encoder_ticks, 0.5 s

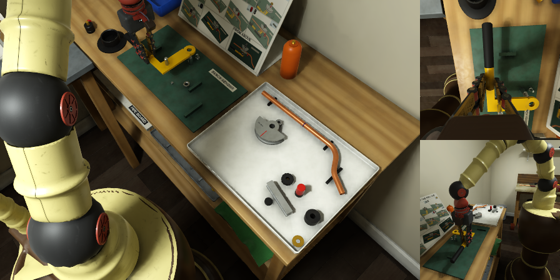R joints -36 31 26 77 0 47 -42, 562 381 92, -1 -2 -100, 98 -20 -1, 21. Torso joints 266. Camera 68 -328 943, 36 35 -86, 61 -79 -7
1643,2395,2341,2927,2044,2586,1565,21,266

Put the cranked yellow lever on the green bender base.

1640,2399,2342,2923,2046,2576,1566,0,267
